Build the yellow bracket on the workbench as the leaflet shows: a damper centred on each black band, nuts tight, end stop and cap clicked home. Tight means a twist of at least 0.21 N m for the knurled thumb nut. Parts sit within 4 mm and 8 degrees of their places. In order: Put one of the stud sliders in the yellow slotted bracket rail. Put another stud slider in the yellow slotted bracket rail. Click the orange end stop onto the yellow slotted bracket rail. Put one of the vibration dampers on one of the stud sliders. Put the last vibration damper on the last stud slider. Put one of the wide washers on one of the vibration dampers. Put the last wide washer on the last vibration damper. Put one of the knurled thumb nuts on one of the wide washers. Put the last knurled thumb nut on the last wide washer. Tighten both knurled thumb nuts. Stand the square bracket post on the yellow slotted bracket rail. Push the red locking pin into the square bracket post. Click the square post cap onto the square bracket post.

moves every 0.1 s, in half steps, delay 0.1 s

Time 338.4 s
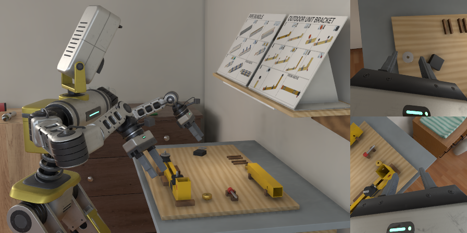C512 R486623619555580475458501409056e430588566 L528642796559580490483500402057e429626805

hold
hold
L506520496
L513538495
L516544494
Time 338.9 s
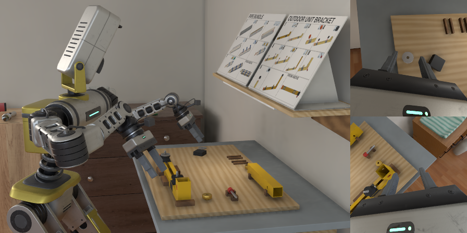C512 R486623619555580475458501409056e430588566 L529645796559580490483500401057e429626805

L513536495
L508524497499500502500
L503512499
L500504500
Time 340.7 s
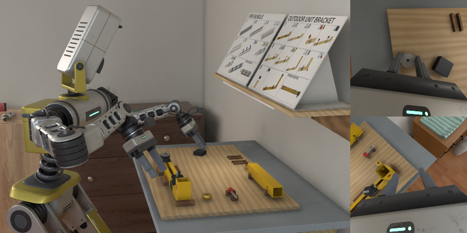C512 R486623619555580475458501409056e430588566 L531652795558580489482500402035e430627804

L487466441500512500500
L480480414500520500500
L476488397500524500500e500494504
L476488393500526500500e508490506
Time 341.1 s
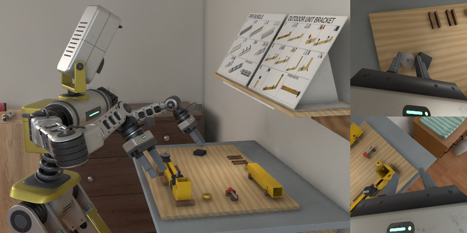C512 R486623619555580475458500409056e430588566 L528645780557580483471500404035e430626805

L475488390500526500500e517488506
L475488390498526499500e524486506
L474488392498526499500e529480509
L474488392498526499500
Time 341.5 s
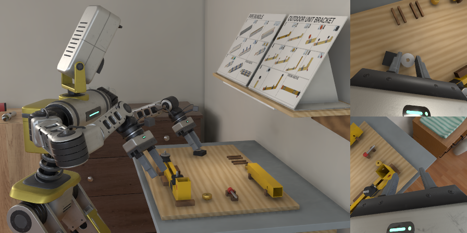C512 R486623619555580475458500409056e430588566 L523643757553580473454500411035e434623806

L474488392500526500500
L475488394500526500500
L481492421499520502500
L487494446497512501500
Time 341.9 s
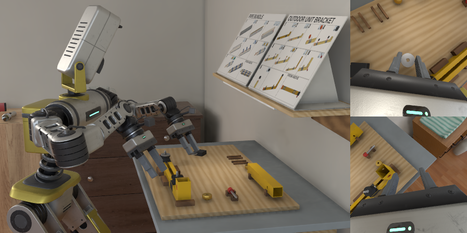C512 R486623619555580475458500409056e430588566 L517641734547580464438501422035e445614808

L491494456498510499500e535446505
L491494461500510500500e536440503
L490496463500508500500e530490492
L488494453498510499500e532558473
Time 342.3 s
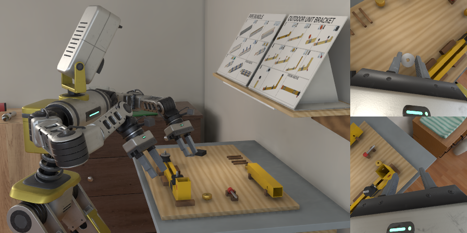C512 R486623619555580475458501409056e430588566 L515640725544580460432500426035e454602809

L485494436498516499500e544594452
L485492427500518500500
L481490417500520500500
L476488402500524500500
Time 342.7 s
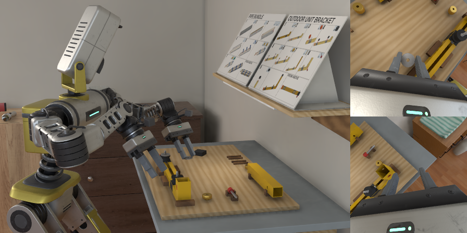C512 R486623619555580475458500409056e430588566 L511638711539580455425500434035e463617800

L473488394500526500500
L472488393500526500500
L473488395500524500500
L475488399498524499500
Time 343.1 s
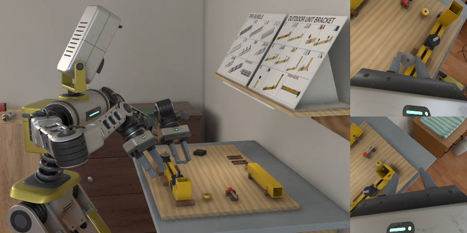C512 R486623619555580475458500409056e430588566 L505636688530580448413500450035e478629780

L479490416498520499500
L484492438500514500500
L490494465500508500500
L495498487
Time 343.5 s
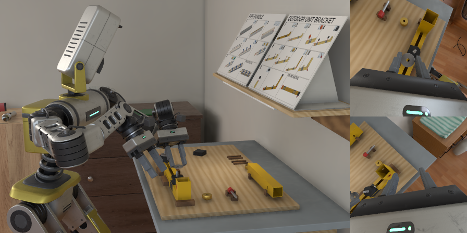C512 R486623619555580475458500409056e430588566 L501634671523580445407501462035e487631762

hold
hold
L502500501
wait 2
L500500485
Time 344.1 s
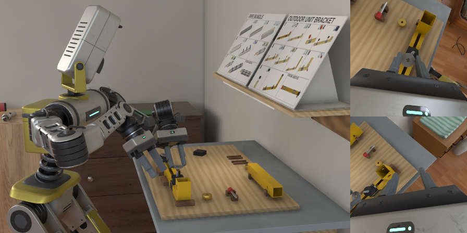C512 R486623619555580475458501409056e430588566 L501634671523580445407500463035e488631760

L499502469
L499502464
L500502471
L501502483
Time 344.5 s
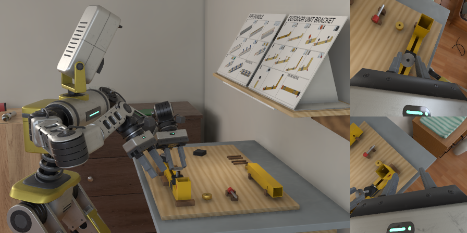C512 R486623619555580475458501409056e430588566 L501634666523580445407500463035e489631755

hold
L498504499
L497506501
L499508502
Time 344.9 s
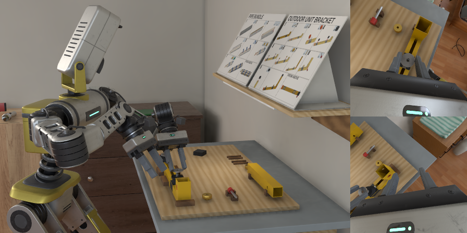C512 R486623619555580475458501409056e430588566 L501635663523580445407500462035e489632753

L500506500
L500504500
hold
hold
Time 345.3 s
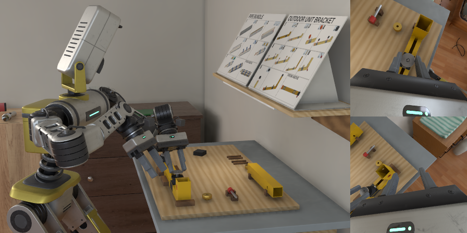C512 R486623619555580475458501409056e430588566 L501636663523580445407500463035e489632754

hold
L501512498
L501522498
L501516498
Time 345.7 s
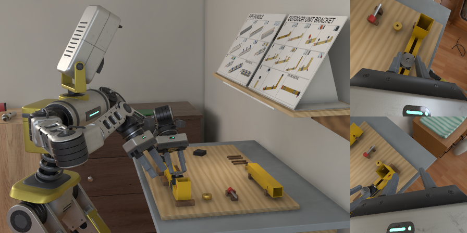C512 R486623619555580475458501409056e430588566 L501638663523580445407501462035e488633754

L500510500499500502519
hold
hold
hold
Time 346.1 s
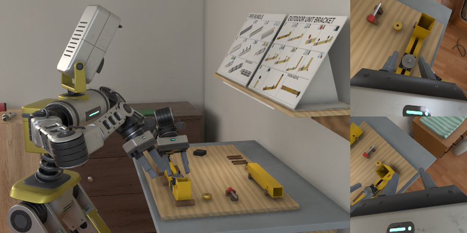C512 R486623619555580475458501409056e430588566 L501639663523580444407501462054e488633755

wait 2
Le505492504
Le518466519
Le530442531
Le531432529
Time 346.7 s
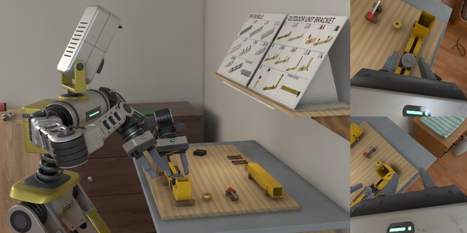C512 R486623619555580475458500409056e430588566 L501639663523580444407500462054e489630757

Le527432528
Le523432521
Le520432518
Le517434512
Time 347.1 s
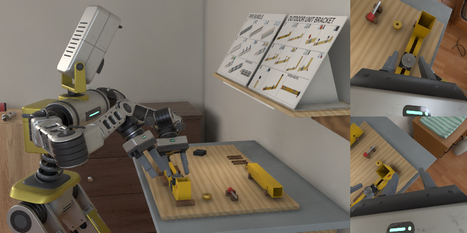C512 R486623619555580475458501409056e430588566 L501639663523580444407500462054e495616762

Le514434508
Le512432508
Le510428502
Le507432499
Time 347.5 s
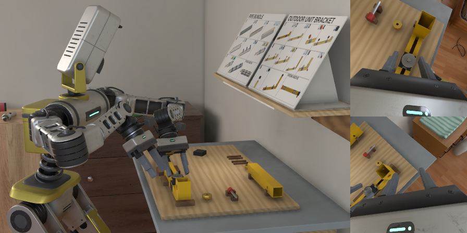C512 R486623619555580475458501409056e430588566 L501639663523580444407500462054e499601765

Le506434496
Le502434495
hold
hold
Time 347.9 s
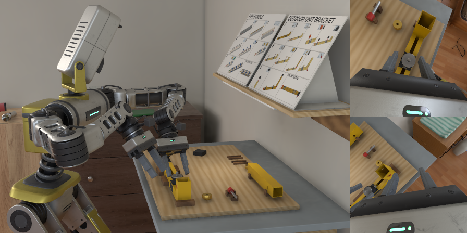C512 R486623619555580475458500409056e430588566 L501639663523580444407500462054e500586764

hold
hold
L505476498
L515460491501498498500
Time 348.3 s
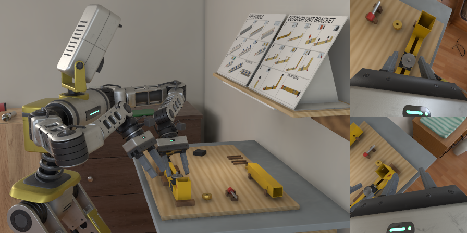C512 R486623619555580475458501409056e430587566 L501639663522580444407500462054e500585764

L543480469503492499500
L568512443502488501500e517500438
L576528433501488503500e517506429
L573528436500490500500
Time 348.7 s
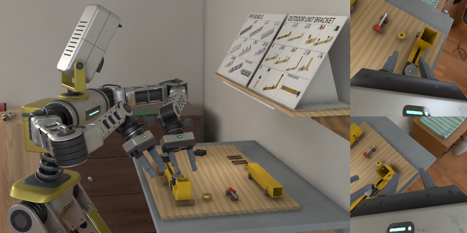C512 R486623619555580475458500409056e430588566 L510636656525581447409500458054e502583757

L560524450500490500500
L542516464500492500500
L522508481
L507504494
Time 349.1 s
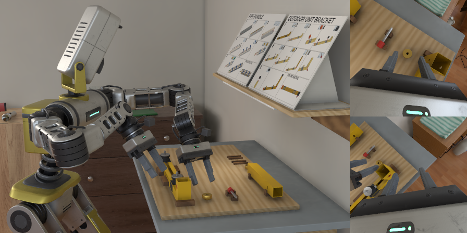C512 R486623619555580475458501409056e430588566 L522641645528581449412500452054e504586745

hold
hold
L500500500
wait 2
L502520495
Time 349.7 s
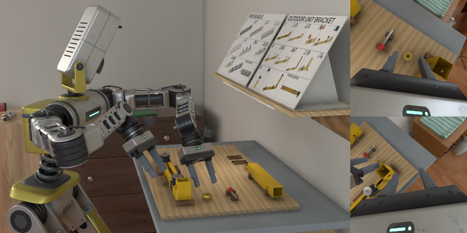C512 R486623619555580475458501409056e430588566 L523641645529581449413500451054e504586744

L505542489
L506548487
L504540491
L502524495
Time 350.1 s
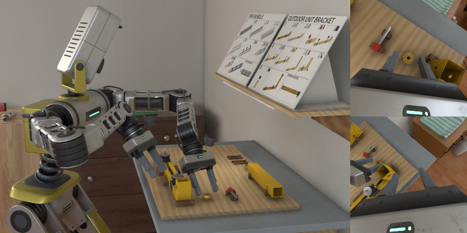C512 R486623619555580475458501409056e430588566 L524649642529581449413500451054e504590742

L501508498
hold
L499500502500500500460
L500500500500500500460
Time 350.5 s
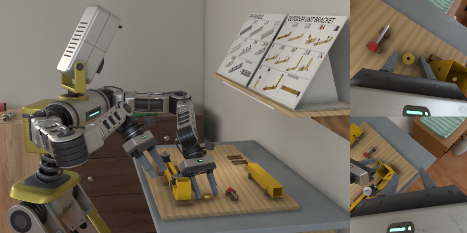C512 R486623619555580475458501409056e430588566 L524651642529581449413500451054e504592741

L500500500500500500460
L500500500500500500490
L500500500500500500490
L500500500500500500490
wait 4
L496478505500498500500
L487458514500494500500
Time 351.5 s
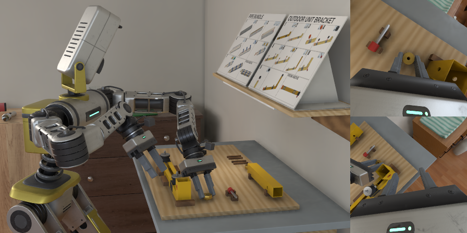C512 R486623619555580475458501409056e430588566 L524651642529581449413500451031e504592741

L468448532500488500500e498462528
L448450551500480500500
L437452562500476500500
L438456560500476500500
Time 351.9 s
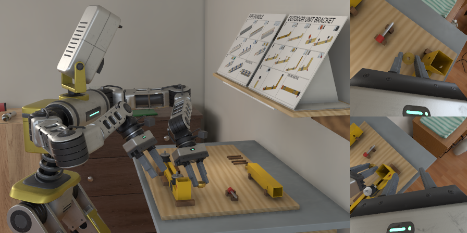C512 R486623619555580475458501409056e430588566 L518641649533581451417500444031e504585747

L452464548502480501500
L465474535502486501500
L481486518
L495496506500498500500
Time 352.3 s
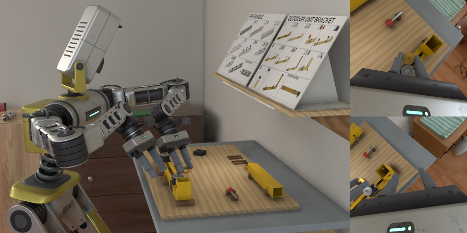C512 R486623619555580475458501409056e430588566 L507633659540581457426500432031e503581753

hold
hold
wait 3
L486502507
L475502517
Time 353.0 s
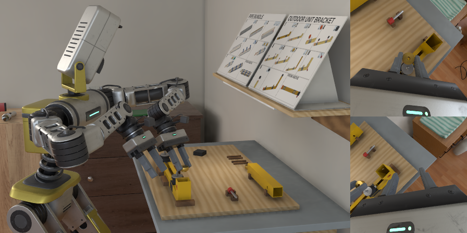C512 R486623619555580475458501409056e430588566 L506633660540581457427500432031e503581753

L474502519e497494507
L480502515
L488504508
hold
